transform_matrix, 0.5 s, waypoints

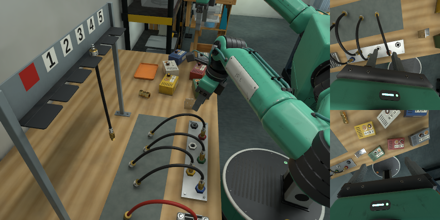R 572 -74 1116, 0 0 -100, 0 -100 0, 110. L 464 328 989, 27 1 -96, -16 -98 -6, 40. Camera 379 922 1450, 25 -72 -64, -93 -35 4
right matrix: 1.000 0.000 -0.002 0.572 0.000 -1.000 -0.002 -0.074 -0.002 0.002 -1.000 1.116; gripper: 0.110
left matrix: 0.950 -0.162 0.267 0.464 -0.172 -0.985 0.014 0.328 0.260 -0.059 -0.964 0.989; gripper: 0.040

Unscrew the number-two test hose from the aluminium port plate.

right matrix: 1.000 0.001 -0.001 0.572 0.001 -1.000 -0.001 -0.074 -0.001 0.001 -1.000 1.115
left matrix: 0.975 -0.222 0.008 0.433 -0.222 -0.975 0.008 0.307 0.006 -0.010 -1.000 0.931
